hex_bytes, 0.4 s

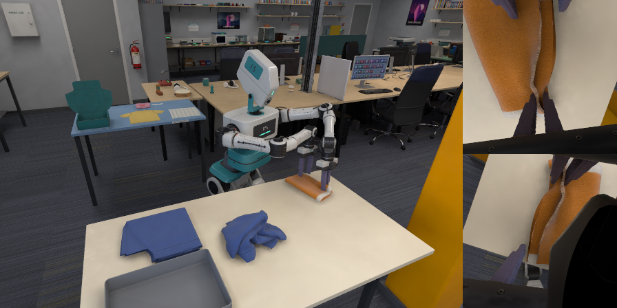R 444 838 1388, -2 99 -12, -81 -9 -57, 62. L 521 847 1244, 2 98 -18, 81 9 58, 14. Base. Camera 1635, 0 46 89, 100 -1 0

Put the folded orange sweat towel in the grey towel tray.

8057F18267B77DB7F78347EE8057E78A38727F5F1F7FB800800
